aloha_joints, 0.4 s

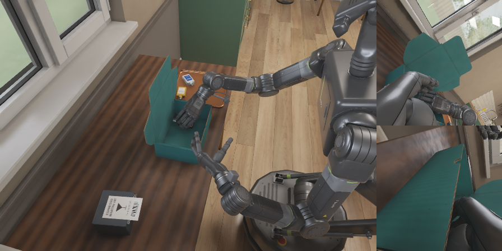R joints 50 15 -34 88 52 -64 -66, 616 -30 743, 56 4 -83, 1 100 5, 40, tips 15 16 124, 21 71 126, 4 72 126, -12 65 122, -28 67 110. L joints 13 12 20 117 93 -68 40, 459 173 906, 1 -99 13, -100 0 3, 96, tips 15 12 123, 21 -106 124, 4 -106 125, -13 -107 122, -28 -104 102. Torso joints 172. Base. Camera 387 760 1590, 18 -66 -73, -97 -25 -2
[0.230, 0.201, 0.344, 2.038, 1.622, -1.182, 0.691, 1.00, 0.015, 0.012, 0.123, 0.021, -0.106, 0.124, 0.004, -0.106, 0.125, -0.013, -0.107, 0.122, -0.028, -0.104, 0.102, 0.874, 0.266, -0.596, 1.531, 0.899, -1.121, -1.149, 0.42, 0.015, 0.016, 0.124, 0.021, 0.071, 0.126, 0.004, 0.072, 0.126, -0.012, 0.065, 0.122, -0.028, 0.067, 0.110, 0.172, 0.000, 0.000, 0.000]

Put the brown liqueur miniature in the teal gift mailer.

[0.230, 0.201, 0.344, 2.038, 1.622, -1.182, 0.691, 1.00, 0.015, 0.012, 0.123, 0.021, -0.106, 0.124, 0.004, -0.106, 0.125, -0.013, -0.107, 0.122, -0.028, -0.104, 0.102, 0.957, 0.258, -0.589, 1.596, 0.899, -1.228, -1.053, 0.48, 0.015, 0.013, 0.124, 0.021, 0.074, 0.126, 0.004, 0.076, 0.126, -0.012, 0.068, 0.122, -0.028, 0.070, 0.110, 0.172, 0.000, 0.000, 0.000]
